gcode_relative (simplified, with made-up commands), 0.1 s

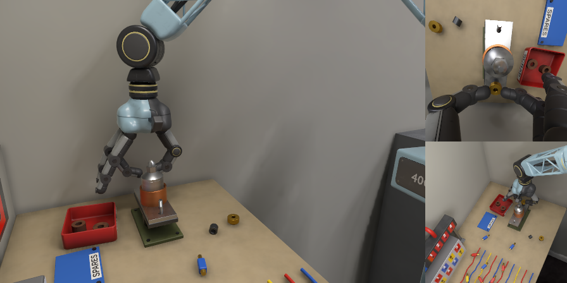R 643 -331 97, 3 2 -100, 99 17 3, 18, tips 0 -23 158, 30 101 174, 0 19 161, -30 95 176. Camera 666 325 368, -25 -92 -29, -97 26 0

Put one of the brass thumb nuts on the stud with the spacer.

G91 G1 X0.5 Y0.3 Z0.9 A0.0 B0.0 C0.0 S3.0
